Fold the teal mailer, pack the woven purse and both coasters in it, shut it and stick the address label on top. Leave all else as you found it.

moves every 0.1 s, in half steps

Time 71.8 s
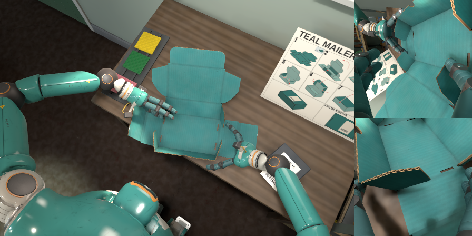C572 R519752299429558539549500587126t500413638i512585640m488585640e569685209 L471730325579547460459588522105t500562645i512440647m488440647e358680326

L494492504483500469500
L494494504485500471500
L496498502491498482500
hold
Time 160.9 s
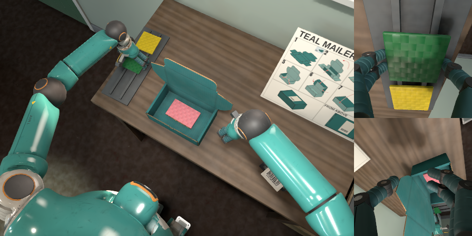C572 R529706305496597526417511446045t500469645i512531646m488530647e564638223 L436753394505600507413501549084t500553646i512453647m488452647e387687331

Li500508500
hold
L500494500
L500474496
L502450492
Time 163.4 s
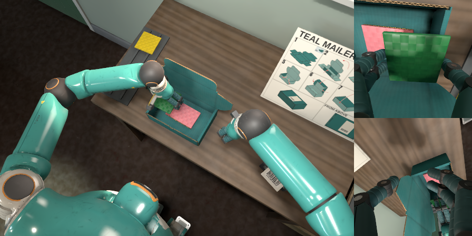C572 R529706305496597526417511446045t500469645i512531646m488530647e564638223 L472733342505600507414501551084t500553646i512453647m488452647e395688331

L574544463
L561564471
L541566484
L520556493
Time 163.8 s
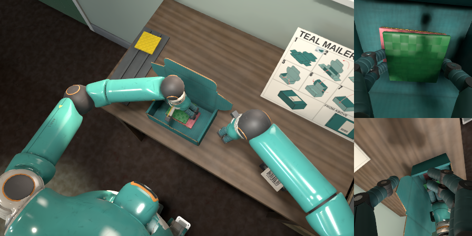C572 R529707305496597526417511446045t500469645i512531646m488530647e564638223 L486747336505600507414500551084t500553646i512453647m488452647e408693327

L508538498
L502522500
L500508500
hold
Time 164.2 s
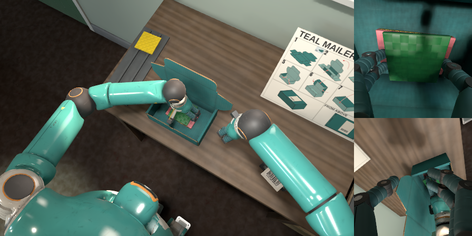C572 R529706305496597526417511446045t500469645i512531646m488530647e564638223 L486751335505600507414501551084t500553646i512453647m488453647e409696326

hold
Lt500493500i500506500m500506500
Lt500498500i500502500m500502500
Lt500501500i500499500m500499500
Lt500502500i500498500m500498500
Lt500503500i500496500m500496500
Lt500504500i500495500m500495500
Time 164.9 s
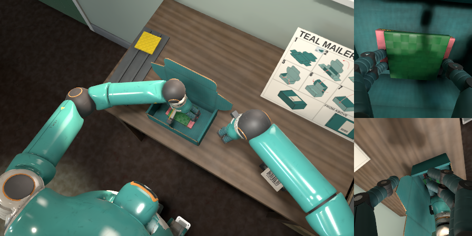C572 R529706305496597526417511446045t500469645i512531646m488530647e564638223 L486751335505600507414501551088t500556646i512451647m488450647e409696326

Lt500506500i500488500m500491500
Lt500504500i500488500m500492500
Li500490499
Li500498500
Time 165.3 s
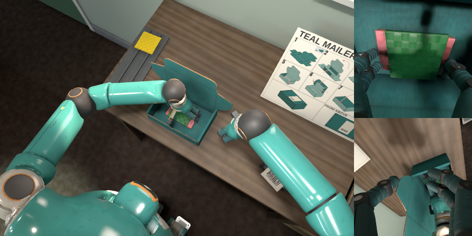C572 R529706305496597526417511446045t500469645i512531646m488530647e564638223 L486751335505600507414501551104t500561646i512438647m488442647e409696326

Li500502500
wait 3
L500498500
L500492500
L498480500
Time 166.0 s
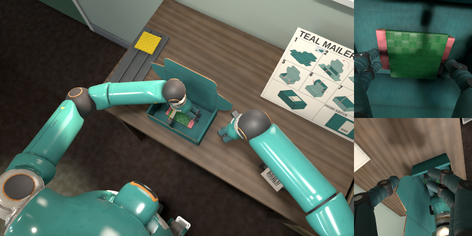C572 R529706305496597526417511446045t500469645i512531646m488530647e564638223 L486750335505600507414501551104t500561646i512440647m488441647e409696326

L492458500
L484438499
L468428505
L449432512t500504500i500496500m500495500
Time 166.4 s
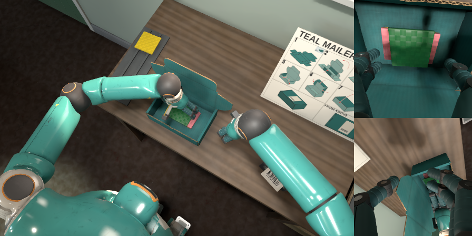C572 R529706305496597526417511446045t500469645i512531646m488530647e564638223 L482738336506600508414501551104t500561646i512440647m488441647e405691329

L429452527t500505500i500495500m500494500
L414476542
L406486552500498500500
L406490556
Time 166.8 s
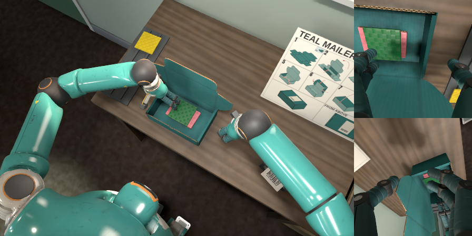C572 R529707305495597526417511446045t500469645i512531646m488530647e564638223 L464731344506600508413501550114t500566646i512435647m488435647e388686332

L407494560502498500500
L411496564502496500500
L417500573
L423504577500498500500
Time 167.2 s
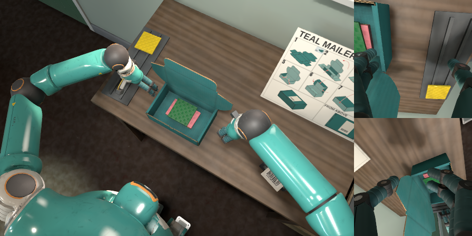C572 R529706305496596526417511446045t500469645i512531646m488530647e564638223 L444730358506599509413501548114t500566646i512435647m488435647e371682330

L427506581502498500500
L439510582502498500500
L468516589502498500500
L500522596502498500500
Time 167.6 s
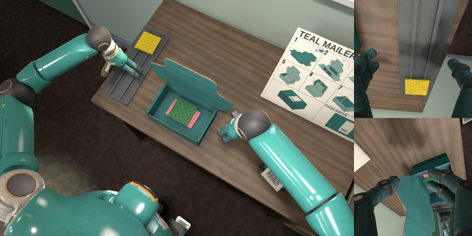C572 R529706305496597526417511446045t500469645i512531646m488530647e564638223 L431732376506599509412501547114t500566646i512435647m488435647e366680329

L522526601502498500500
L528526597502496500500
L522518559
hold
